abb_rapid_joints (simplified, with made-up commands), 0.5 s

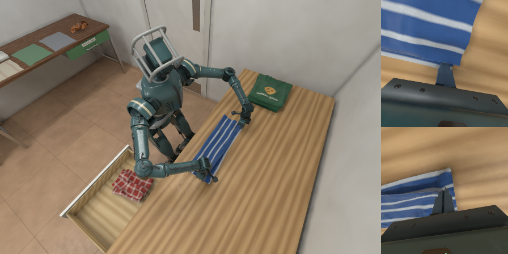R joints 78 49 -92 94 85 -76 46, 483 -231 846, 0 8 -100, -1 -100 -8, 2. L joints 73 43 -88 81 79 -78 -141, 520 253 814, 1 0 -100, 0 100 0, 0. Torso joints 378. Base. Camera 646 -567 1902, -34 46 -82, 83 55 -4
T_ROB_R: MoveAbsJ [78.3,48.6,-91.8,94.1,84.7,-76.4,46.1], v10, fine, tool0;
T_ROB_R: g_MoveTo 2.1;
T_ROB_L: MoveAbsJ [73.1,42.9,-88.2,81.5,79.1,-78.3,-140.6], v10, fine, tool0;
T_ROB_L: g_MoveTo 0.0;
Set_torso [378.0];
Set_base [0.0,0.0,0.0];

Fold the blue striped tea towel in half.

T_ROB_R: MoveAbsJ [75.9,50.1,-88.8,89.4,90.6,-72.8,38.0], v40, fine, tool0;
T_ROB_R: g_MoveTo 2.2;
T_ROB_L: MoveAbsJ [72.5,42.8,-88.4,81.0,78.9,-77.5,-140.9], v10, fine, tool0;
Set_base [-0.2,0.0,0.0];
